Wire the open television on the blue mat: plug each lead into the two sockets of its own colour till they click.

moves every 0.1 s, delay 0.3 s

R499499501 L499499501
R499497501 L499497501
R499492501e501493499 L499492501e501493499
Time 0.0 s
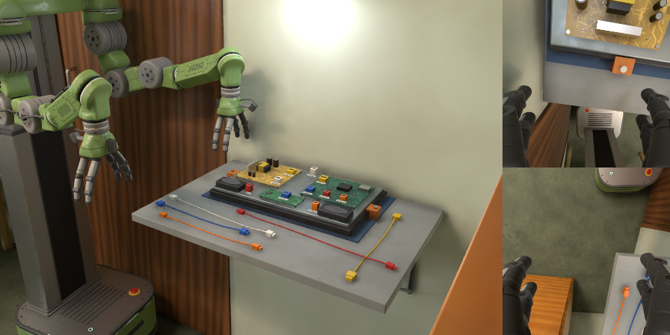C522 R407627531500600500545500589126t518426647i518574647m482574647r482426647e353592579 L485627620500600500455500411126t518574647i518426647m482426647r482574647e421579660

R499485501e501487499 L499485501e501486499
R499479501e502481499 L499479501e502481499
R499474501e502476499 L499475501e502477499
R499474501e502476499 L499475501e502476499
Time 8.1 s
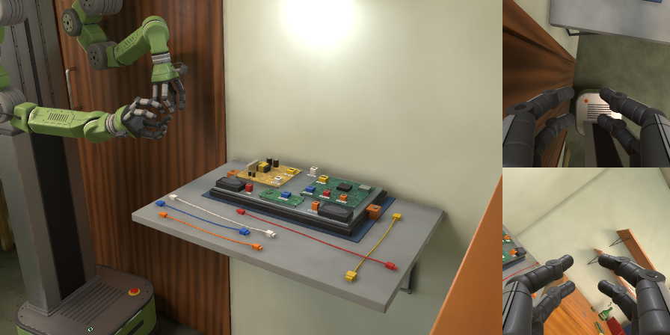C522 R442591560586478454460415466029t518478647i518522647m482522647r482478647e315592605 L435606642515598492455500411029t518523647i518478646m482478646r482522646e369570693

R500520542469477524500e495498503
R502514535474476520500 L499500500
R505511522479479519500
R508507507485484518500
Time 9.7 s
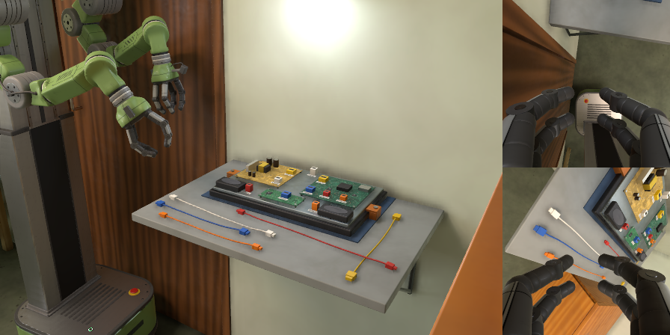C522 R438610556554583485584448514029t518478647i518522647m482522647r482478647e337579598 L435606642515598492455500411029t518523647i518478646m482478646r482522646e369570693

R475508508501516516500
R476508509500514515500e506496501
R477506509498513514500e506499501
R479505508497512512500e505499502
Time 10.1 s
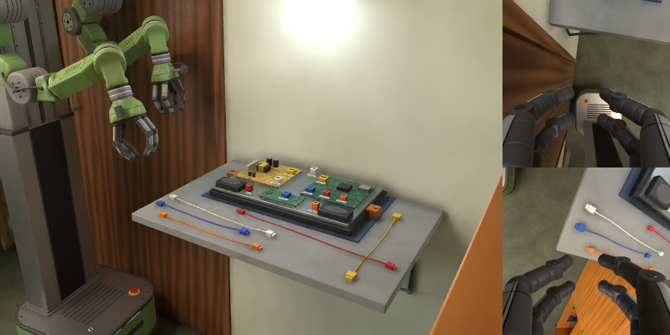C522 R425613555525595479595472487029t518478647i518522647m482522647r482478647e341576596 L435606642515598492455500411029t518523647i518478646m482478646r482522646e369570693

R482503507496510511500e503498502
R483501506496509509500e503497502
R485500505496508508500e502498502 Le501505499
R487500504495507507500
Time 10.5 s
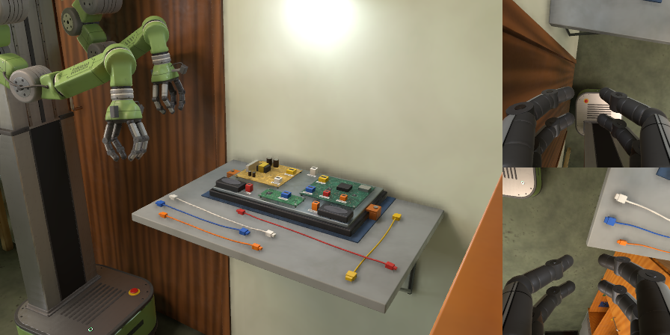C522 R415616558502596473595489469029t518478647i518522647m482522647r482478647e343575597 L435606642515598492455500411029t518523647i518478646m482478646r482522646e369570693

R489499503495506506500
R491497503496505505500
R492498502497504504500e501499501
R494499501497503502500e501502501
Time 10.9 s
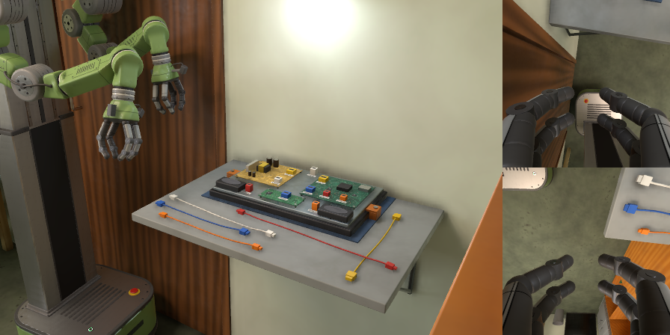C522 R409616560488594467591497459029t518478647i518522647m482522647r482478647e344574598 L435606642515598492455500411029t518523647i518478646m482478646r482522646e369571693

R496499501497502502500e501501501
R497498501e501499500
Re500500500
hold
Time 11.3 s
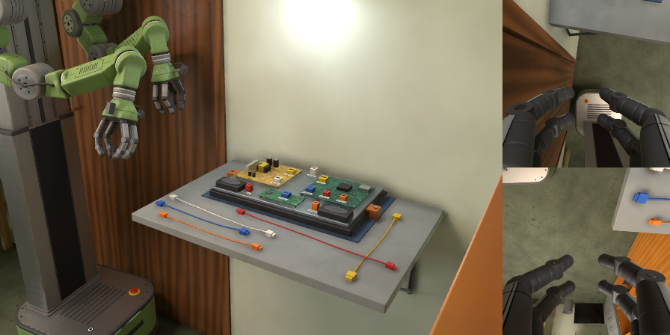C522 R407615560481591463589500454029t518478647i518522647m482522647r482478647e344573599 L435606642515598492455500411029t518523647i518478646m482478646r482522646e369572693

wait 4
R499500500
hold
hold
hold
B500499501
B501495504
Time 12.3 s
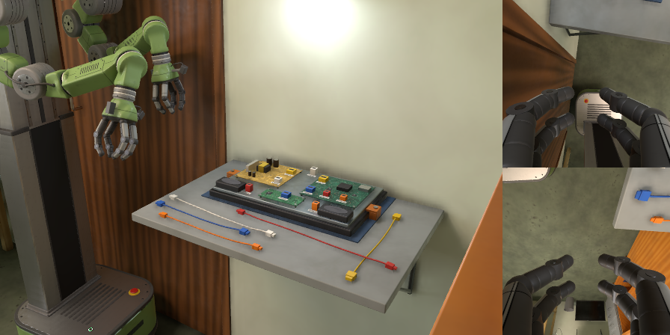C522 R406615560480591463589500454029t518478647i518522647m482522647r482478647e344573599 L435606642515598492455500411029t518523647i518478646m482478646r482522646e369572693

B502490509
R498500498 B503486513
B504481517
B505477521
B506472525
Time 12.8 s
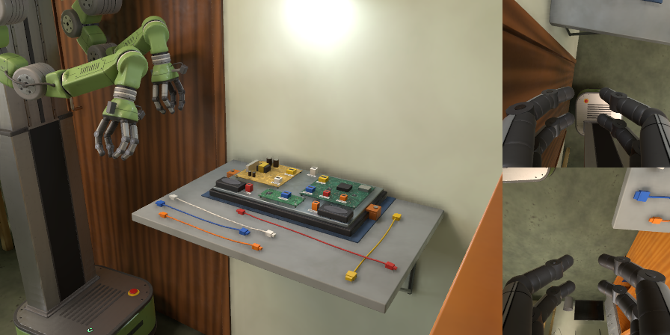C522 R407615560481590462589500455029t518478647i518522647m482522647r482478647e345573597 L435606642515598492456499410029t518523647i518478646m482478646r482522646e368572691

B507468528
B508465532
B509461536
B510457539
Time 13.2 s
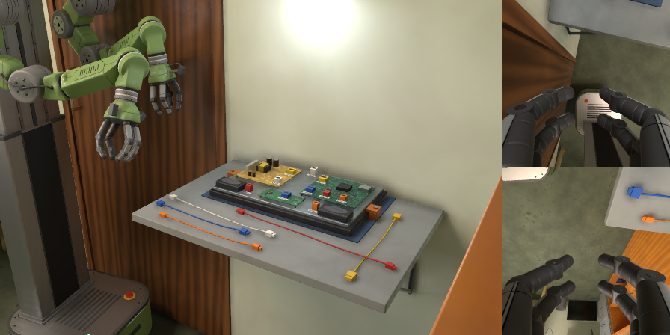C522 R410615554483591461592500461029t518478647i518522647m482522647r482478647e346573588 L433606639516598493462500407029t518523647i518478646m482478646r482522646e363572684

B511454541
B512450545
B513447548
B514444550
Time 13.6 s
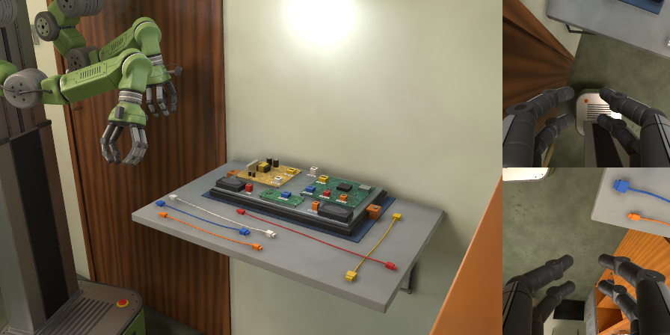C522 R417615547487591459596500471029t518478647i518522647m482522647r482478647e349573573 L430606633517598495472500404029t518523647i518478646m482478646r482522646e356572670

B514442552
B515440555
B516438557
B516437558
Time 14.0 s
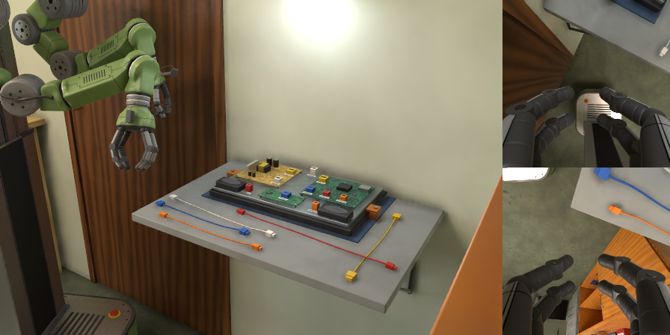C522 R426615537493591458599500484029t518478647i518522647m482522647r482478647e356573554 L428606624517598497486500401029t518523647i518478646m482478646r482522646e350572651

B516435559
B517433561
B517432561
B517432562
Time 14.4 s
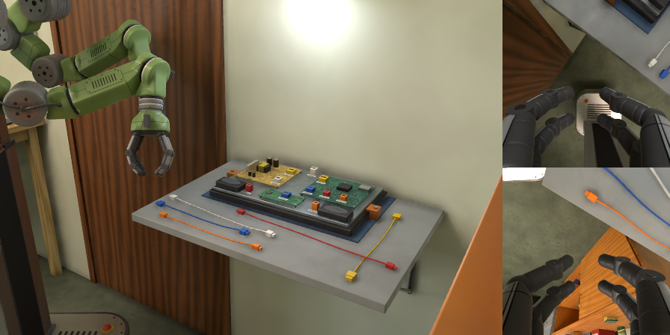C522 R440615528500591458600500501029t518478647i518522647m482522647r482478647e368573533 L427606614518598500503500400029t518523647i518478646m482478646r482522646e345572627

B517432562
B518432562
B518432562
B517434561
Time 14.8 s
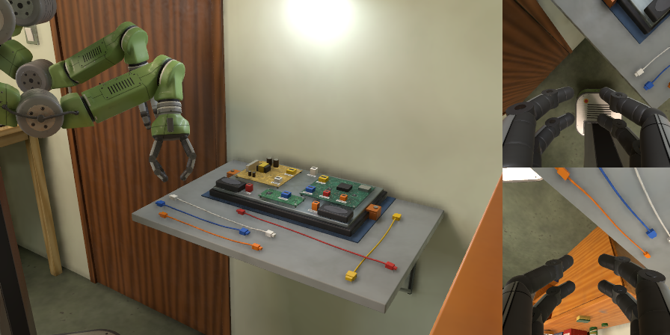C522 R456615520508591458598500520029t518478647i518522647m482522647r482478647e384573512 L427606602517598503521500402029t518523647i518478646m482478646r482522646e345572600

B516435559
B516435559
B516437557
B515439556
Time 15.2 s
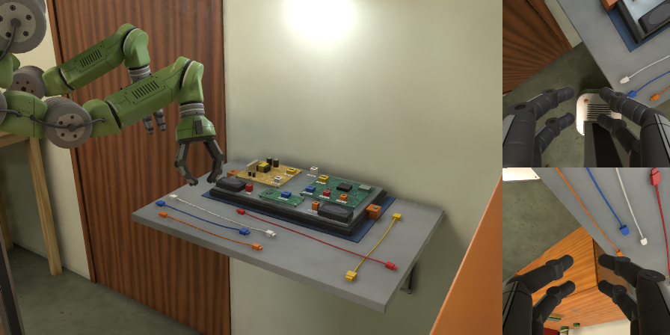C522 R474615516516591461593500537029t518478647i518522647m482522647r482478647e405573494 L430606591516598507539500408029t518523647i518478646m482478646r482522646e349572574

B515440554
B514443552
B513446549
B512449546
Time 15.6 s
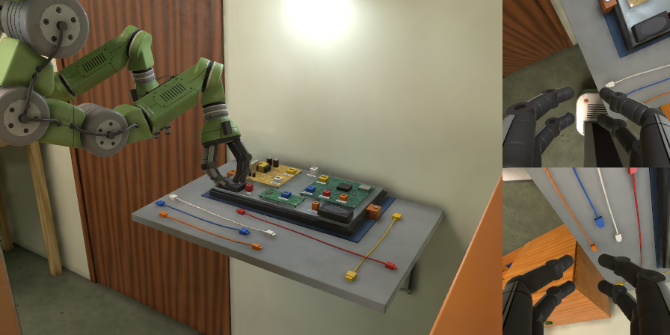C522 R491615515522591464585500553029t518478647i518522647m482522647r482478647e426573482 L435606581515598509554500416029t518523647i518478646m482478646r482522646e358572551

B512451544
B511455541
B510459538
B508462534
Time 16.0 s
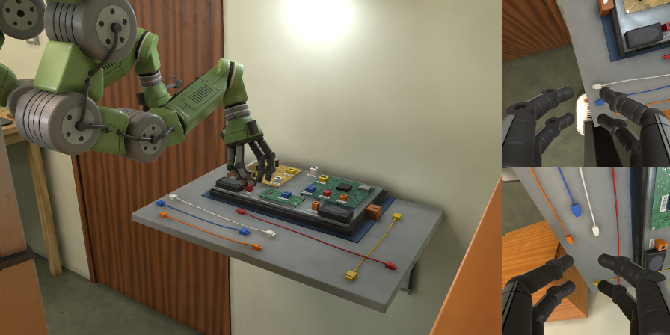C522 R506615516527591468576500565029t518478647i518522647m482522647r482478647e447573474 L440606574513598511566500425029t518523647i518478646m482478646r482522646e369572532

B507466530
B507470527
B506474523
B504479519
